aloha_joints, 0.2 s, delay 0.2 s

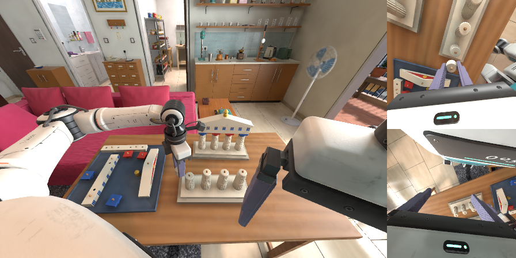R joints 115 23 -71 122 -54 101 -74, 248 -61 373, 0 0 -100, 1 100 0, 128. L joints 72 57 -74 120 -98 96 27, 389 239 152, -1 1 -100, -56 -83 0, 34. Torso joints 391. Base. Camera 146 41 594, 69 38 -61, 48 -88 0
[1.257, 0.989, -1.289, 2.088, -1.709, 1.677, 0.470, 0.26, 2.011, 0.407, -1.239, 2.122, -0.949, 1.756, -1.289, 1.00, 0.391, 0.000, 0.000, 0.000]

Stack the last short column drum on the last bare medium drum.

[1.269, 0.859, -1.298, 2.011, -1.730, 1.688, 0.509, 0.16, 2.010, 0.408, -1.238, 2.122, -0.949, 1.755, -1.289, 1.00, 0.391, 0.000, 0.000, 0.000]
